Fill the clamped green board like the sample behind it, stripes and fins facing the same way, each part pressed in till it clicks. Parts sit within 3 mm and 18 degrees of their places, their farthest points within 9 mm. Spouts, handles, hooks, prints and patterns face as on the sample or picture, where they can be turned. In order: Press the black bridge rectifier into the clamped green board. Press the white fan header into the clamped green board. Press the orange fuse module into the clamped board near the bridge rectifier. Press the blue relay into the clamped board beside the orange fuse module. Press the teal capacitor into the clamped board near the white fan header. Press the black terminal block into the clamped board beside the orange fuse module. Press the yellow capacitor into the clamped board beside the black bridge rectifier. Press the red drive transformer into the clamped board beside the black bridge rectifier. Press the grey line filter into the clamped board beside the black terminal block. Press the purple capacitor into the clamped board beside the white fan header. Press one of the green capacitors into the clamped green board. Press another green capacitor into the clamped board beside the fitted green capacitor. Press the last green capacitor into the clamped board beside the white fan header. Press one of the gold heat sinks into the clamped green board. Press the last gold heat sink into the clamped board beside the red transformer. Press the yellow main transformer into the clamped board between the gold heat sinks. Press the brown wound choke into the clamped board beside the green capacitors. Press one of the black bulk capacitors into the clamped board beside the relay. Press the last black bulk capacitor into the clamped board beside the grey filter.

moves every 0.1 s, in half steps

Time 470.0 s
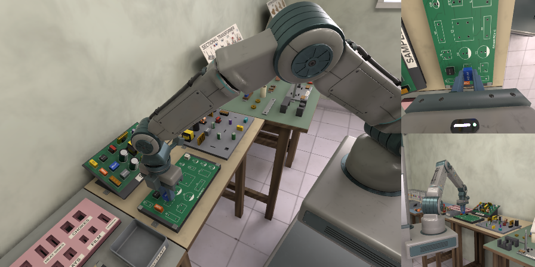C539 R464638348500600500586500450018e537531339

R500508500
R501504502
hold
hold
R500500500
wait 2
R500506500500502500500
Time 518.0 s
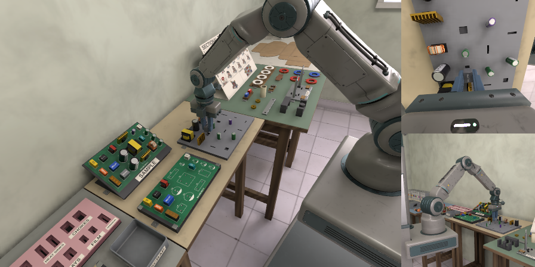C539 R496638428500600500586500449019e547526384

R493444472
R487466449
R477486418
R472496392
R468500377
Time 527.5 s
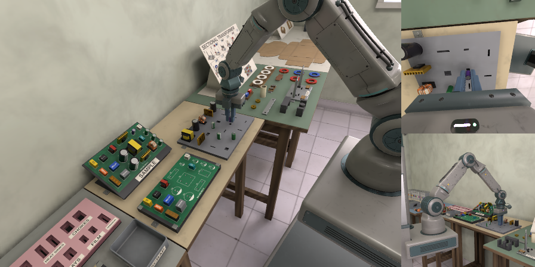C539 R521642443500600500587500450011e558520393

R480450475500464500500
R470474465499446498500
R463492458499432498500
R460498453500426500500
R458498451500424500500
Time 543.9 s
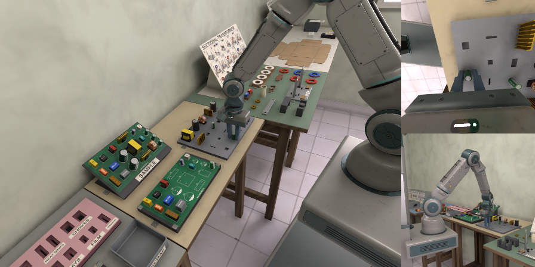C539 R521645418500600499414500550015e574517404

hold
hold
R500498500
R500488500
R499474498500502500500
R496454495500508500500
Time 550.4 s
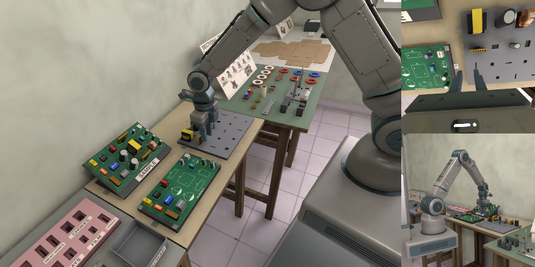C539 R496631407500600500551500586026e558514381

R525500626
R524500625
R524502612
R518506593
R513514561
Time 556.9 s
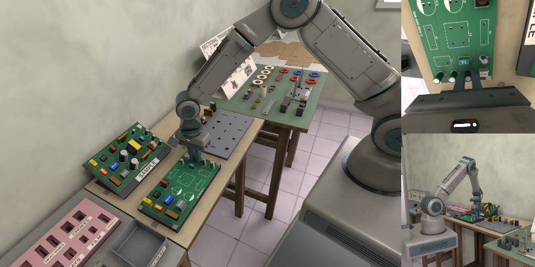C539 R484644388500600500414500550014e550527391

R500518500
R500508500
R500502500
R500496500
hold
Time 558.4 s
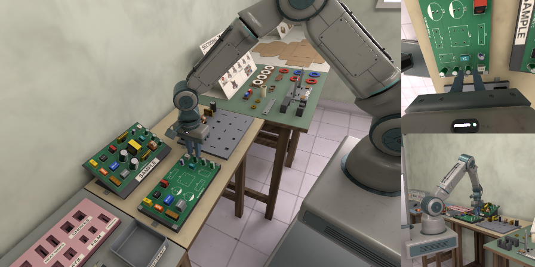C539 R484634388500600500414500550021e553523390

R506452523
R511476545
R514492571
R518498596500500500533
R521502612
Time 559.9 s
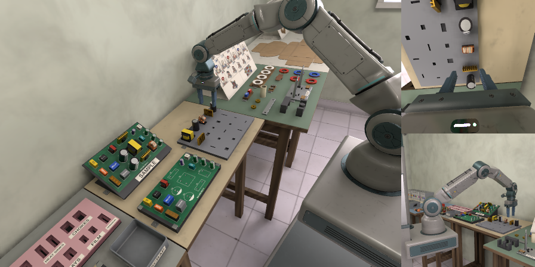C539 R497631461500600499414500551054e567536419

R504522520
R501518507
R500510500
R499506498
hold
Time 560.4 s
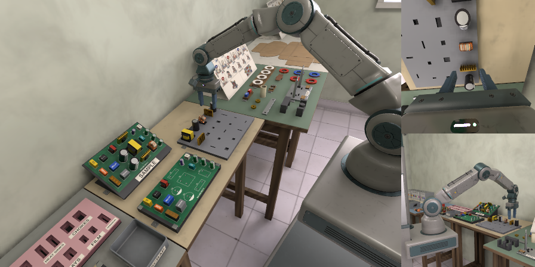C539 R497634463500600500414500551054e566539421

hold
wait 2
R500508500
R500520500
R503540500
R501550502
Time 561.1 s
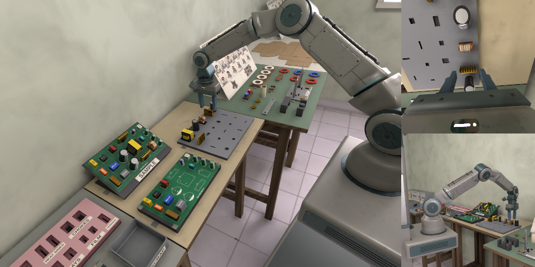C539 R497637463500600500414500551054e565541422

R500540500
R500520500
R502506499
R500502500500498500460
R500502500500498500460
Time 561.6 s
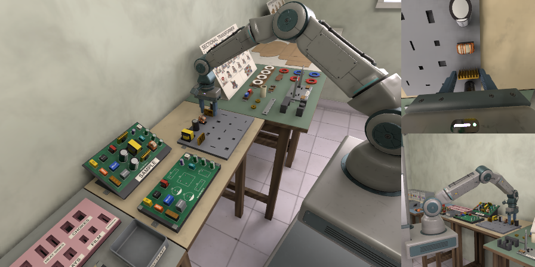C539 R498644463500600499414500551045e564544423

R500500500500500500460
R500500500500500500490
R500498500500500500490
R500490500500500500490
R500474500
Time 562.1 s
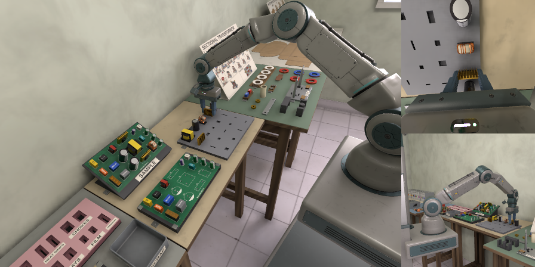C539 R498643463500600500414500550042e564544423

R500450500
R500432497
R499438493500504500500
R499462483500508500500
R496484457500518500500e506472482
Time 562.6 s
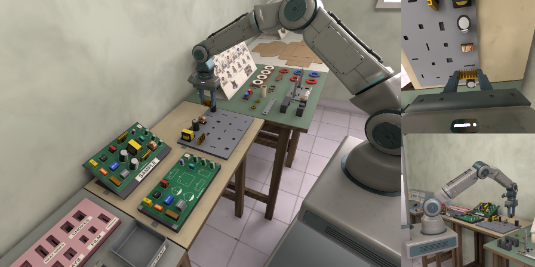C539 R497630461500600500415500553042e567537419

R493494431500532500500
R489498404500544500500
R487500385500550500500
R488500376500554500500
R488500374500556500500
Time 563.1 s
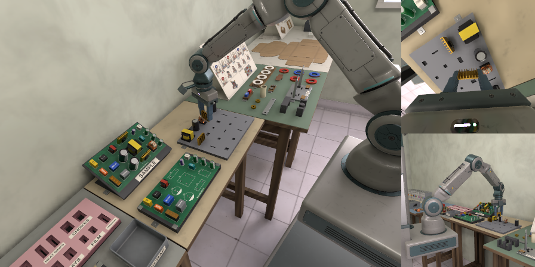C539 R495630436499600500442499581042e565525406

R486500375500556500500
R485498373499556498500
R488498374497556500500
R488500374498558501500
R486500375500558500500
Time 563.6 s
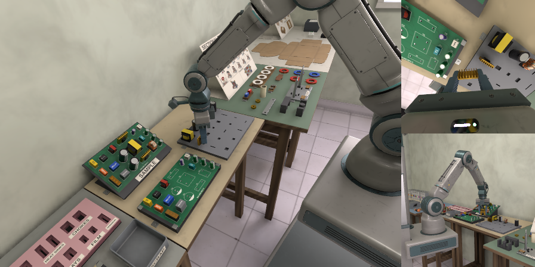C539 R492630402500600500489500599042e560516387

R485500373500556500500
R486500375500556500500
R489502378498554501500
R489510391498548501500
R491518409499540498500
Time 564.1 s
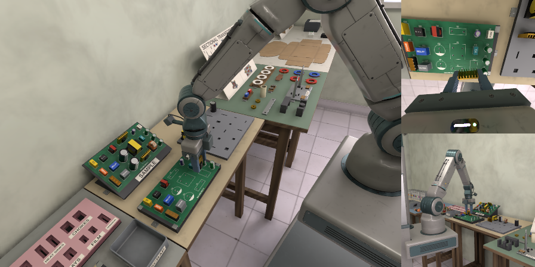C539 R489631368500600500541500591042e555513369

R492526439499528498500
R496532467500516500500
R498526488498508501500
R500516497
R500508500
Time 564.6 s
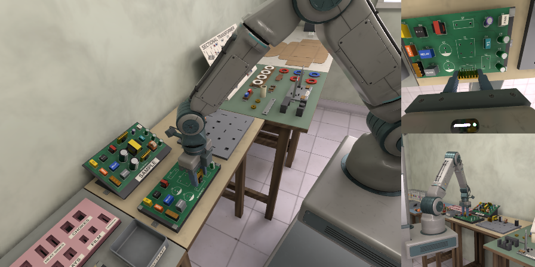C539 R488637362500600499551501586042e551516364

hold
hold
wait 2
R500506500
R500512500
R498514501
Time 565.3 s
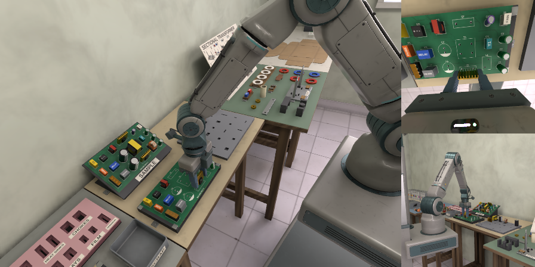C539 R488639362500600499551501586042e550517364

R498512501
R500512500501500502500
R500516500
R502518499
R500520500
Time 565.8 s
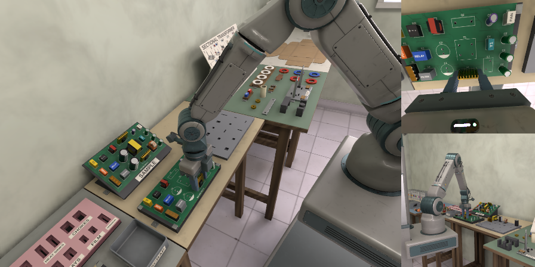C539 R488642362499600499551501586042e548518364

R500524500
R500530500
R500532500
hold
hold
R500520500
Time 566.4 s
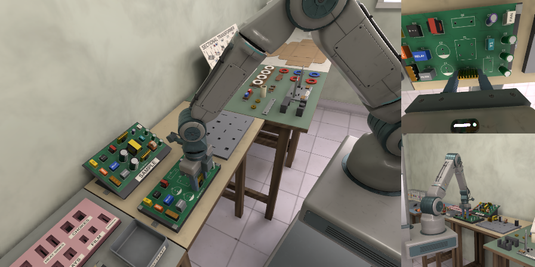C539 R488642362499600500551501586042e547519364

R501508502
R503502500
R503496500
hold
hold
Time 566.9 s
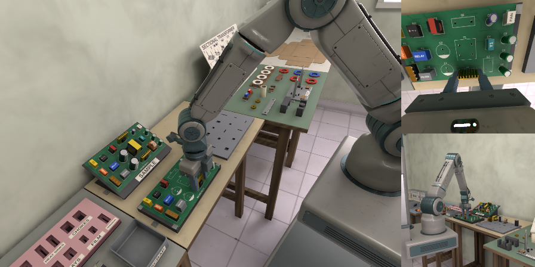C539 R488642362499600499551501586042e548518364

R502496499500500500510
R502496499500500500506
hold
hold
R501498502
R501488502
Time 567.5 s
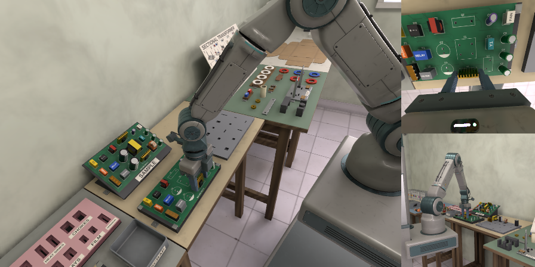C539 R488641361499600500551501586048e548518364

R500476500
R500454500
R501438504500502500500
R501450517500512500500
R499474531500526500500
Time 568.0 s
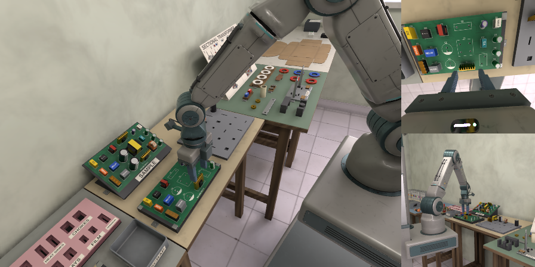C539 R488630363499600500554501584048e554513363

R500492557500546500500
R502496578500564500475
R503500593499576498500
R502502598499580498500
R502500601500582500500
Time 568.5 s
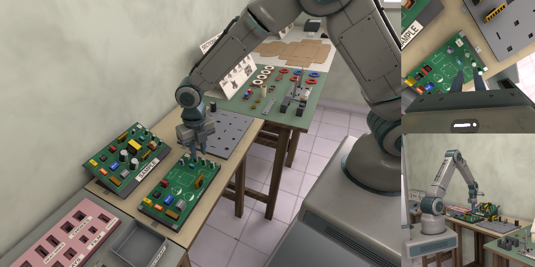C539 R488629383500600499591500541023e554514368

R502500601501582502500
R501500600500582500500
R502500598500580500500
R503502590500574500500
R502506576501562502500
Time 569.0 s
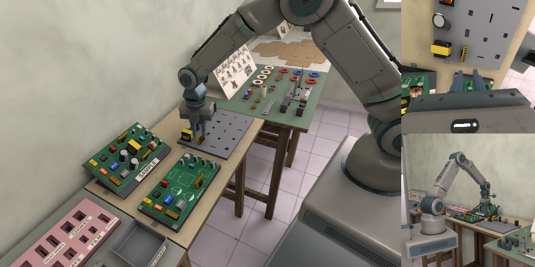C539 R488629409500600499595500470023e550518374

R501516553502544499500
R499522531502524499500
R500520513500510500500
R501514504
R502508499
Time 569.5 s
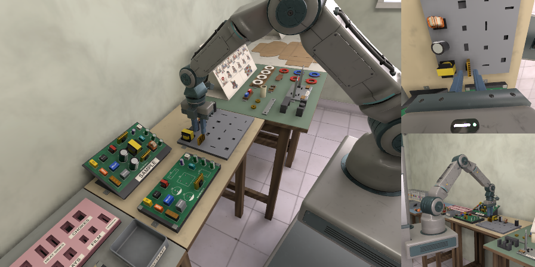C539 R489634417500600500586500449023e547523377

R499504498
R499502498
hold
hold
hold
R500508500
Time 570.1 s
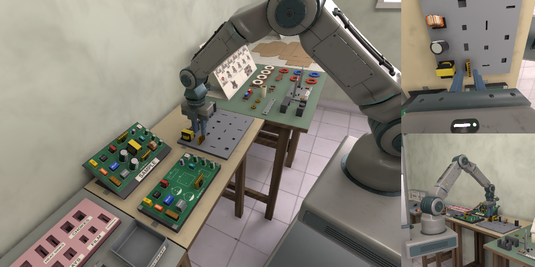C539 R488634417500600500586500449023e547523377

R501520502
R501538502
R500548500
R500540500500502500500
R500522500
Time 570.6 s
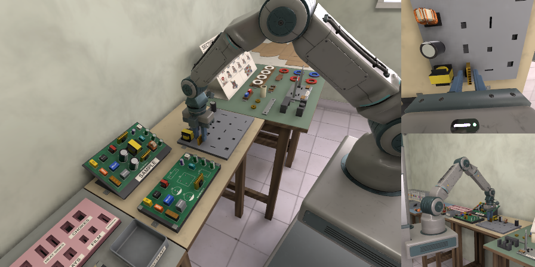C539 R488643417500600500586500449023e543527378

hold
R500502500501500502476
hold
hold
hold
R500496500
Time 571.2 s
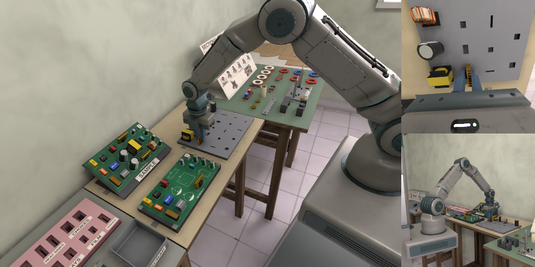C539 R488644417499600500586501449012e543527378

R500488500
R500474500500496500500
R498452494500488500500
R494436489499478498500
R489446480499460498500
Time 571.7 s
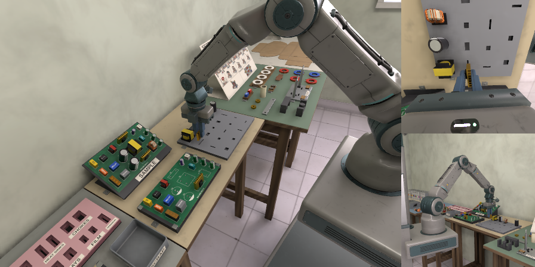C539 R488637416499600500589501454012e547523377

R486468476500444500500
R482488468502432499500
R480496465500426500500
R480500465500422500500
R479500468500422500500
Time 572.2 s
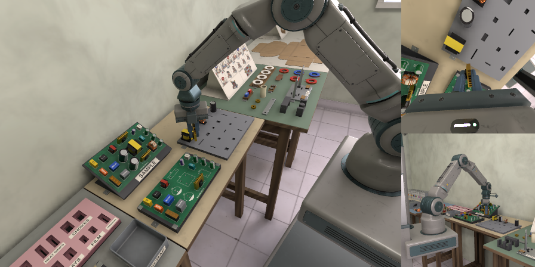C539 R483631408500600500599500516012e549521377

R480500465500422500500
R478500464500424500500
R480500465500424500500
R480500465500422500500
R480500465500422500500
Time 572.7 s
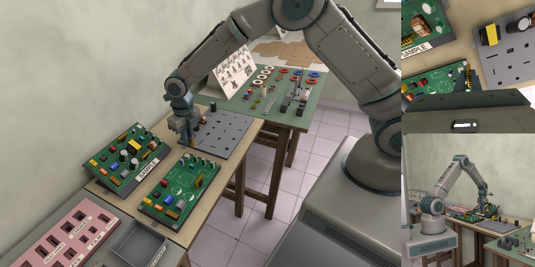C539 R478631398499600500564500577012e548522379

R480500465500422500500
R480500465500424500500
R480500465502424499500
R478500464502422499500
R477500465500422500500
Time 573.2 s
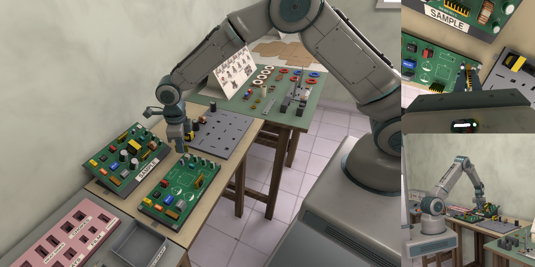C539 R472631389500600501498499600012e546525380

R478500466499422498500
R481500467499422498500
R480500465500424500500
R480500465500426500500
R482504468500432500500
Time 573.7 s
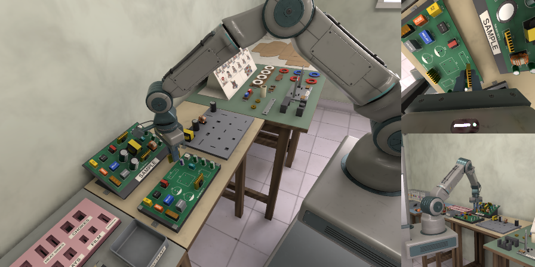C539 R467631380500600500434500575012e543529382

R484514474500444500500e489522514
R490522485500462500500e487522513
R494528492498478501500
R498524494498490501500
R500516497
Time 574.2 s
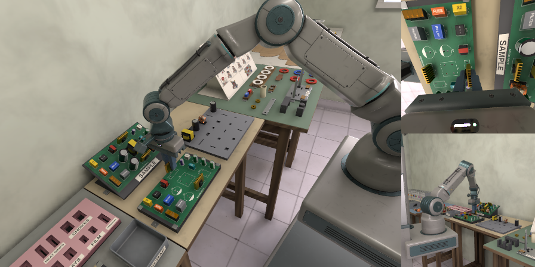C539 R464636375499600499414500551012e540534385

R500508500
hold
hold
R501500502
hold
R500500500
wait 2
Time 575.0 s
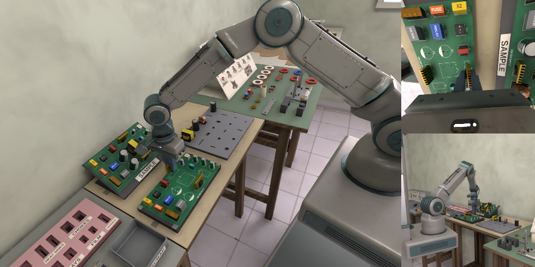C539 R464638375499600499414500551012e540534385

R500504500
R500510500
R500514500
R501514502
R501514502
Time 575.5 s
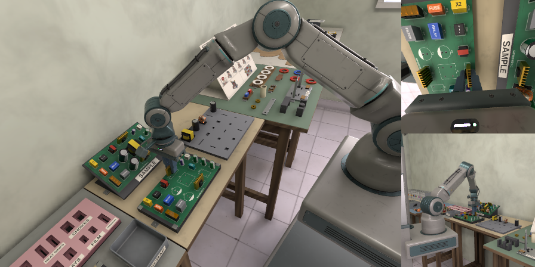C539 R464640375499600499414500551012e539535385

R500514500
R500516500
R500520500
R500524500
R500530500
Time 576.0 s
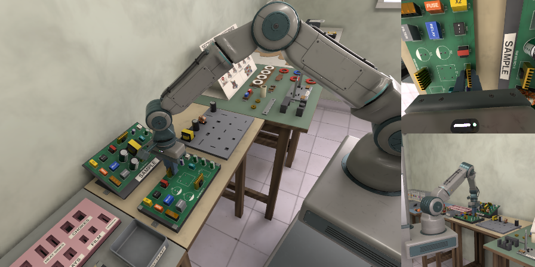C539 R464642375499600499414499551012e538536385

R500532500
hold
hold
R500518500
R500508500
R500502500
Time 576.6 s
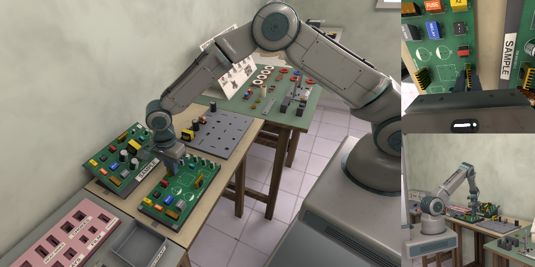C539 R464642375500600499414500551012e538536385

R500496500
hold
hold
R500496500500500500510
R500496500500500500506
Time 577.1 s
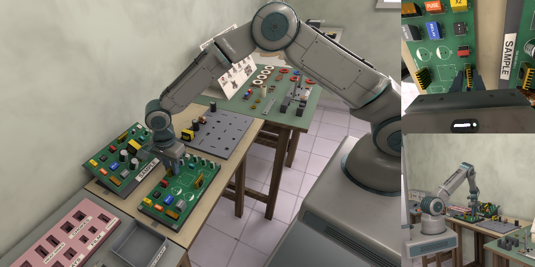C539 R464642375500600499414501551022e539536385

hold
hold
R501494502
R501484502
R500462500
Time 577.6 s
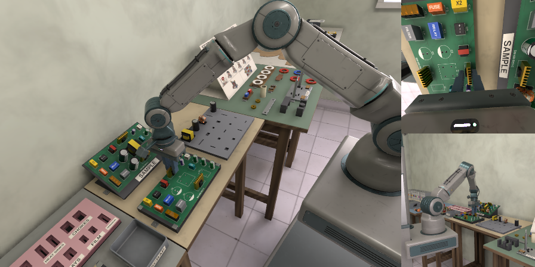C539 R464640375500600499414500551018e539535385

R501436502
R503416510
R507408525
R512416550
R519434577
